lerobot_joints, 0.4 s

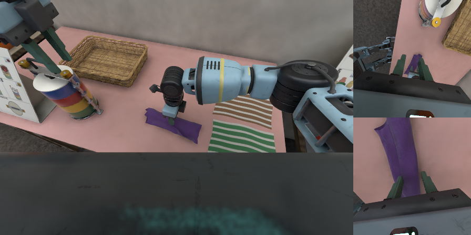R joints 98 10 -99 87 78 -78 7, 451 13 834, -1 1 -100, 95 -30 -1, 47. L joints 144 55 -103 112 -67 97 -45, 421 270 1141, 0 0 -100, 98 -20 0, 33. Torso joints 454. Base. Head 0 60. Camera 151 0 1353, 50 0 -87, 0 -100 0
{"right_j1.pos": 97.7, "right_j2.pos": 9.7, "right_j3.pos": -99.2, "right_j4.pos": 87.1, "right_j5.pos": 78.1, "right_j6.pos": -77.6, "right_j7.pos": 7.1, "right_grip.pos": 43, "left_j1.pos": 143.8, "left_j2.pos": 55.0, "left_j3.pos": -102.8, "left_j4.pos": 112.4, "left_j5.pos": -67.1, "left_j6.pos": 96.6, "left_j7.pos": -45.1, "left_grip.pos": 30, "t1.pos": 454.2, "forward.pos": 0.0, "left.pos": 0.0, "turn_left.pos": 0.0, "pan.pos": 0.1, "tilt.pos": 60.1}

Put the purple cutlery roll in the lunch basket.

{"right_j1.pos": 96.6, "right_j2.pos": 9.3, "right_j3.pos": -99.7, "right_j4.pos": 86.2, "right_j5.pos": 77.2, "right_j6.pos": -76.8, "right_j7.pos": 6.9, "right_grip.pos": 43, "left_j1.pos": 143.8, "left_j2.pos": 55.0, "left_j3.pos": -102.8, "left_j4.pos": 112.4, "left_j5.pos": -67.1, "left_j6.pos": 96.6, "left_j7.pos": -45.1, "left_grip.pos": 30, "t1.pos": 454.2, "forward.pos": 0.0, "left.pos": 0.1, "turn_left.pos": 0.0, "pan.pos": 0.1, "tilt.pos": 60.0}
